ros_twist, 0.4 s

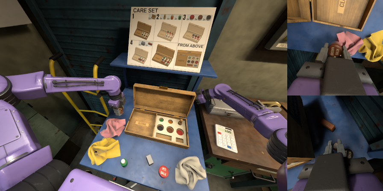R 685 -144 903, 14 73 -67, 98 -18 1, 17. L 445 268 925, -1 -1 -100, -100 -3 1, 44. Base. Camera 130 23 1412, 69 20 -69, 27 -96 0

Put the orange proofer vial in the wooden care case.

right_twist: {linear: {x: -0.082, y: -0.111, z: 0.043}, angular: {x: -0.15, y: 0.04, z: -0.22}}
right_gripper: {position: 0.011}
left_twist: {linear: {x: 0.000, y: 0.000, z: 0.000}, angular: {x: 0.00, y: 0.00, z: 0.00}}
left_gripper: {position: 0.038}
cmd_vel: {linear: {x: 0.000, y: 0.000}, angular: {z: 0.000}}
